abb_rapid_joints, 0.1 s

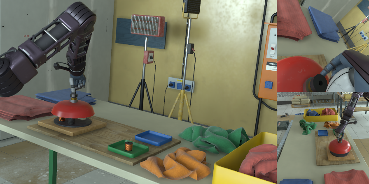R joints 133 17 -146 103 104 -17 38, 535 -27 156, 0 -1 -100, 81 58 -1, 22, tips 13 15 104, 13 64 105, 5 37 61, -8 34 54, -18 33 47. Torso joints 568. Base. Camera -644 -1062 505, 84 51 -20, 53 -84 7
MoveAbsJ [132.7,17.3,-146.5,103.0,103.6,-16.7,37.9], vmax, fine, tool0;
g_MoveTo 22.4;
Set_thumb [12.9,15.2,104.1];
Set_index [12.9,63.8,105.2];
Set_middle [4.8,36.6,61.5];
Set_ring [-8.0,34.1,53.8];
Set_little [-18.5,33.3,47.4];
Set_torso [568.2];
Set_base [0.0,0.0,0.0];

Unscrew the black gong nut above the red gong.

MoveAbsJ [133.9,14.5,-145.8,105.4,84.4,-23.4,70.8], vmax, fine, tool0;
g_MoveTo 22.2;
Set_thumb [12.9,15.4,104.1];
Set_index [13.1,63.7,105.7];
Set_middle [4.7,36.7,61.8];
Set_ring [-8.0,33.8,54.9];
Set_little [-17.4,33.3,50.4];
Set_base [0.0,-0.1,0.0];
